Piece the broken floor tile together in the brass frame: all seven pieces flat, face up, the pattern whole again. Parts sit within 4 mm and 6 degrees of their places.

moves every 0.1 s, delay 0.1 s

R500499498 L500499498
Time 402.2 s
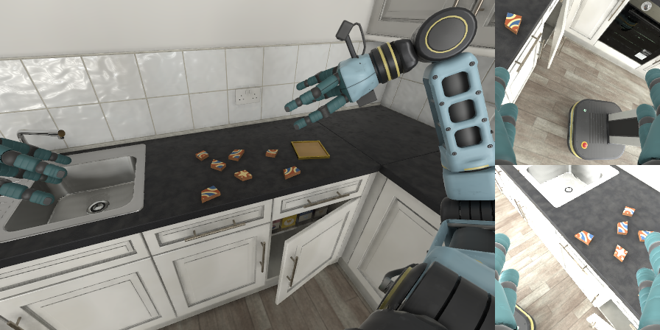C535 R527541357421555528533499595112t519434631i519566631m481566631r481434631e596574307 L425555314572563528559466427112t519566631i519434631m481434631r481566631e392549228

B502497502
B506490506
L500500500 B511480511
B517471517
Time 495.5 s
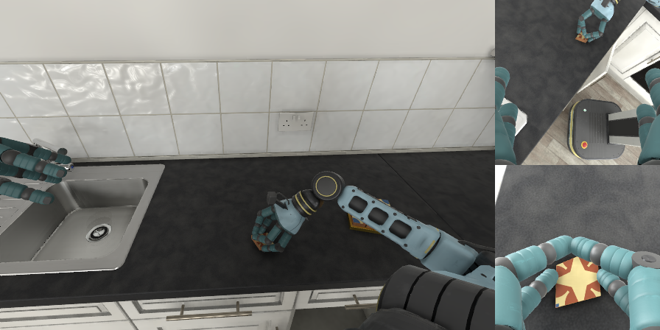C535 R509623341430571491487500599000t519489627i519504624m481526631r481474631e600591291 L426553317572563528559465427112t519566631i519434631m481434631r481566631e393548231

Rm500494500r500506500
Rm500493499r500507500
Rm500492498r500508499
hold
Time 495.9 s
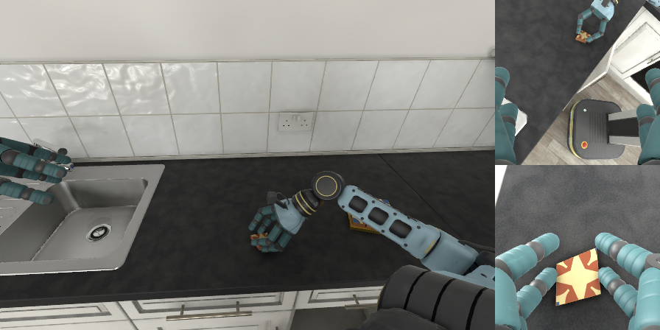C535 R509623341430571491487500599030t519477631i519523631m481527632r481473632e600591291 L426553317572563528559465427112t519566631i519434631m481434631r481566631e393548231

R500499499t500498500i500502500m500493498r500507498
R500497499m500493498
R501493499
R503483500500502500500m500492497r500507497
R507473501500505500500r500508497
R514469503500510500500
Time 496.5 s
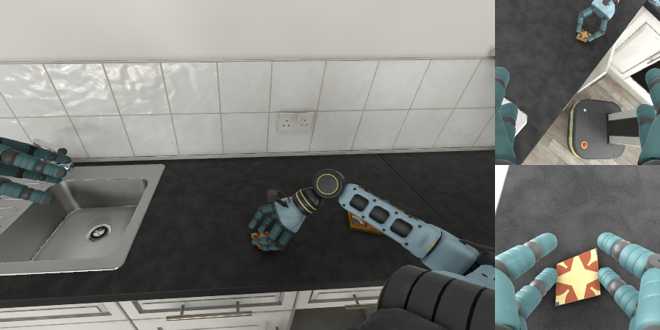C535 R509621342430571491488500599034t519475631i519525631m481527632r481473632e601591291 L426553317572563528559465427112t519566631i519434631m481434631r481566631e393548231

R521470505500515500500m500492498
R527478507500519500500
R531487508500521500500m500491498r500509498
R532494509500523500500
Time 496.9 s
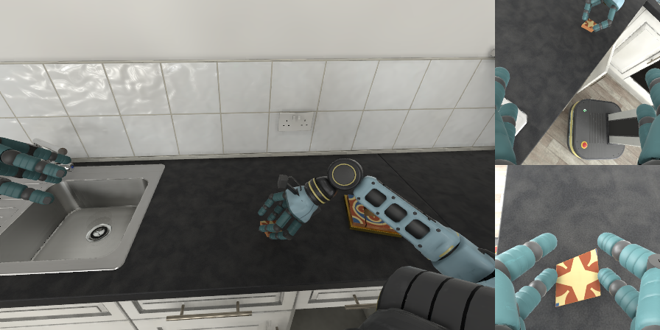C535 R516611344429571502503500600034t519475631i519525631m481527631r481473631e602592286 L426553317572563528559465427112t519566631i519434631m481434631r481566631e393548231

R533498509500523500500
R533499509500524500500m500490498r500510498e501506469
R534500509500524500500
R534500509500523500500
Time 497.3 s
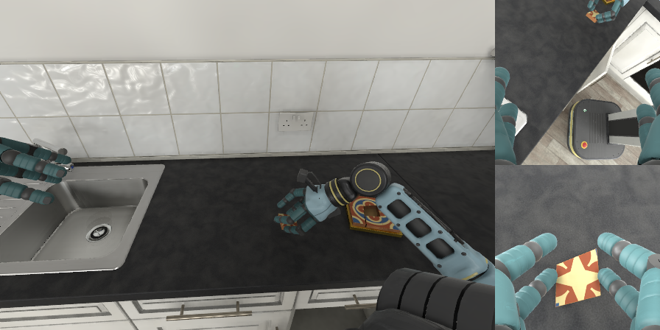C535 R527610348432570521529500596034t519475631i519525631m481527631r481473631e602596274 L426553317572563528559465427112t519566631i519434631m481434631r481566631e393548231

R533499509500523499500m500489498
R533499509500523499500r500511498
R533499509500523499500
R533499509500523500500
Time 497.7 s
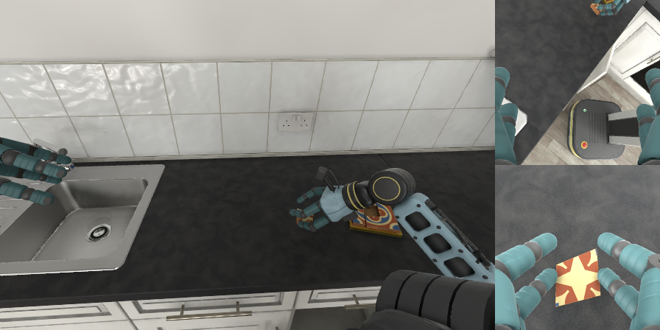C535 R539610352441571538555500584034t519475631i519525631m481527631r481473631e601598265 L426553317572563528559465427112t519566631i519434631m481434631r481566631e393548231

R533499509501523500500
R533499509501524500500m500488497r500512497
R533500508500524500500
R533499509500524500500e498500490
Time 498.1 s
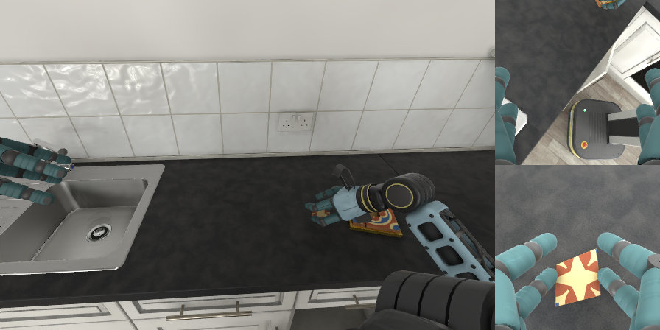C535 R550610356453570553575500566034t519475631i519525631m481527631r481473631e600599259 L426553317572563528559465427112t519566631i519434631m481434631r481566631e393548231

R533499509500523499500
R533499509500523499500m500487497r500513497
R534499508500523499500
R534499508501524500500
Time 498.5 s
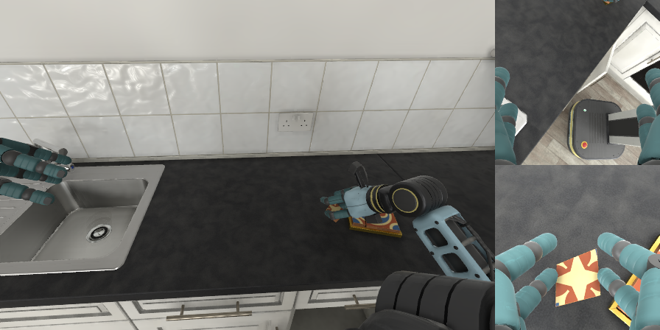C535 R562610359470571564590500543034t519475631i519525631m481527631r481473631e599600256 L426554317572563528559465427112t519566631i519434631m481434631r481566631e393548231

R533499508501524500500
R533499509500523500500
R533499509500523499500m500486497r500514496
R533499509500523499500e500502509
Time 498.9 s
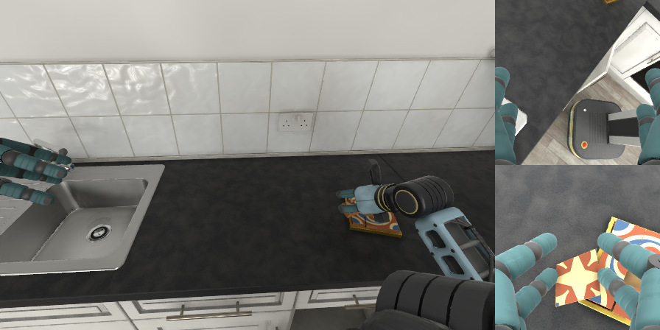C535 R574610363488571570599501516034t519475631i519525631m481527631r481473631e597602256 L426554317572563528559465427112t519566631i519434631m481434631r481566631e393548231

R533500508500523499500e501501510
R532503508500523500500e500502511
R531507508500523500500m500485496r500514496e498504511
R527512507500520500500e497505509
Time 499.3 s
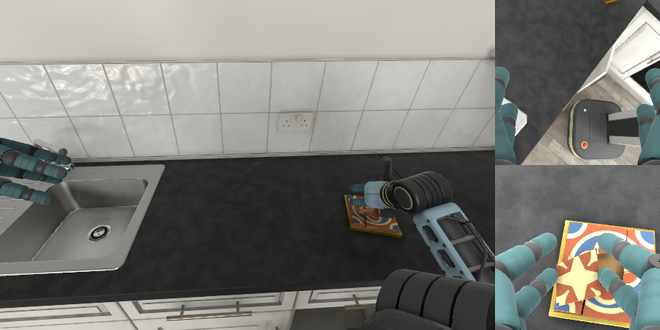C535 R586610366508571570599500489034t519475631i519525631m481527631r481474631e597602259 L426554317572563528559465427112t519566631i519434631m481434631r481566631e393548231

R522514505501516499500r500515496e497505506
R513512503500510499500e498504503
R507508501m500484496
hold
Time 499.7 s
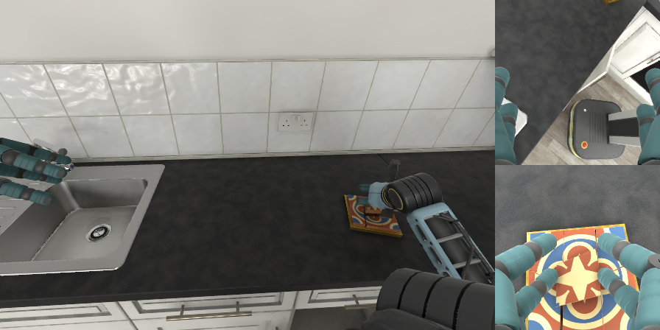C535 R595615368522571567595500469034t519475631i519525631m481527631r481474631e596604261 L426553317572563528559465427112t519566631i519434631m481434631r481566631e393548231

R500501499
hold
Rm500484495r500516496
Rm500483495
hold
R500499498501500502500t500498500i500502500m500485496r500514496
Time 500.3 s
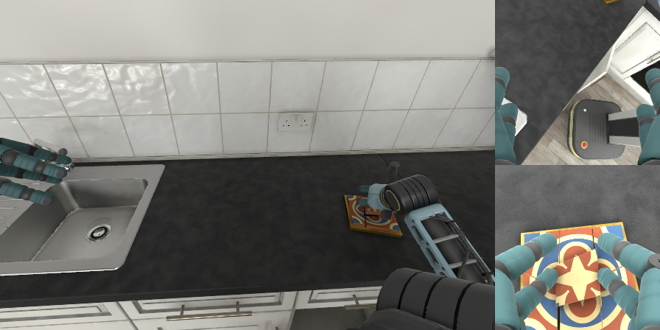C535 R595616369523571567595500468034t519475631i519525631m481526631r481474631e596604261 L426553317572563528559465427112t519566631i519434631m481434631r481566631e393548231

R501499498502500506500m500486496
R502501498503499507500
R502503498502499506500
R501505498502500504500
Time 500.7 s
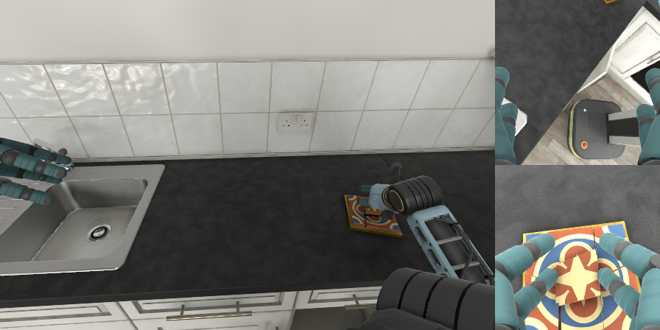C535 R595616369519571568595505468037t519473631i519527631m481526631r481474631e595605260 L426553317572563528559465427112t519566631i519434631m481434631r481566631e393548231

R502503499501500502500r500513496
R501501499500500499500m500487495
R500500499498500494500
R498501499498500492500m500487496
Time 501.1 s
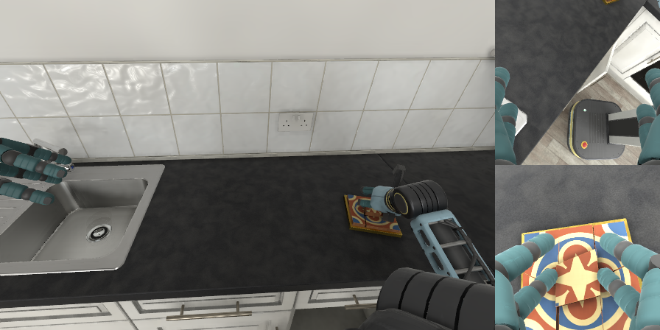C535 R596618369517570569595508469038t519473631i519527631m481526631r481473631e594606259 L426553317572563528559465427112t519566631i519434631m481434631r481566631e393548231

R497501499498500493500
Rm500488497
R499500499
hold
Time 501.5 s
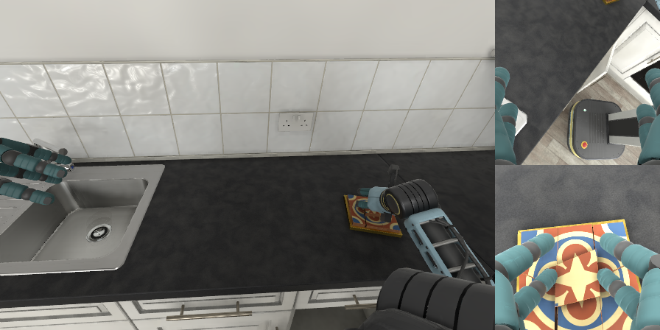C535 R596618369522570567595500468038t519473631i519527631m481526630r481473631e595605260 L426553317572563528559465427112t519566631i519434631m481434631r481566631e393548231

hold
Rm500489497
Rm500489498r500513497
Rt500496500i500504500m500493498r500509497
Rt500493500i500507500m500497499r500504498
Ri500507500m500498499r500503498
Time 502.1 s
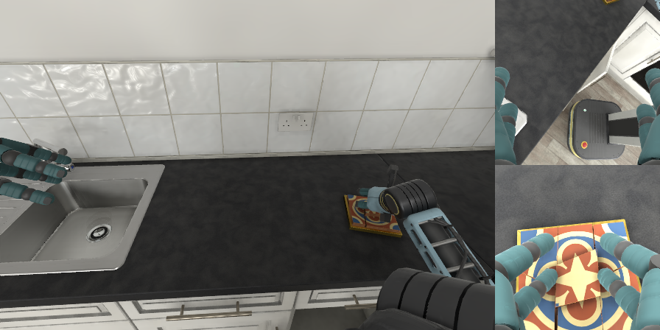C535 R595619369522571567595500468039t519472631i519528631m481527631r481473631e595605260 L426553317572563528559465427112t519566631i519434631m481434631r481566631e393548231

Rt500496500m500499499r500501499
Rm500500499r500500499
Rm500501500r500499500
Rm500502500r500498500
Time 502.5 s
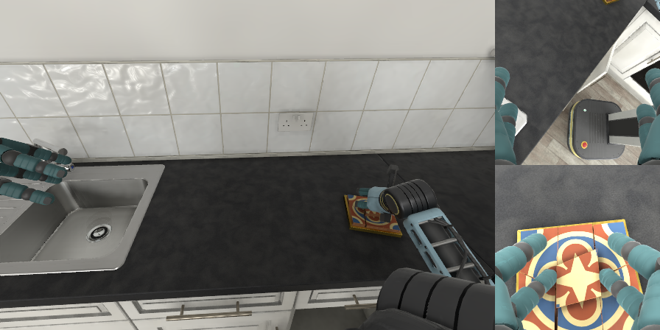C535 R595619369522571567595500468052t519466631i519534631m481528630r481472630e595605260 L426553317572563528559465427112t519566631i519434631m481434631r481566631e393548231

Rm500504501r500496501
Rm500505501r500494501
Rr500495501
hold
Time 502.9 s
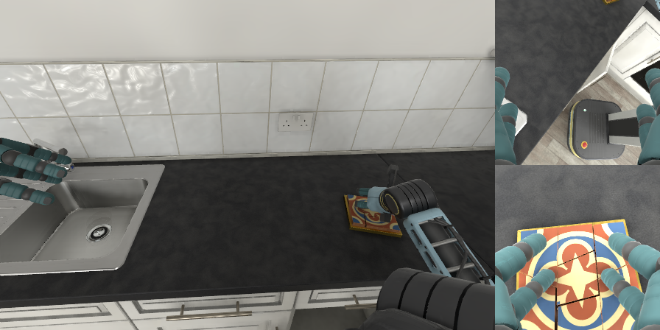C535 R595619369522571567595500468052t519466631i519534631m481531631r481469630e595605260 L426553317572563528559465427112t519566631i519434631m481434631r481566631e393548231

Rm500502500
hold
R499498498
R499497498
R499492499
R497484499e505495506
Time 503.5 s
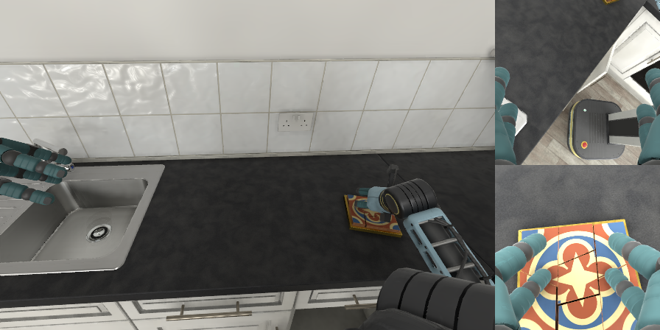C535 R595618368522571567595500468052t519466631i519534631m481534631r481466631e595605260 L426553317572563528559465427112t519566631i519434631m481434631r481566631e393548231

R491475499e507494510
R480467499501499500500e507493516
R468461499502498500500e506494523
R456460499502498499500e506492530
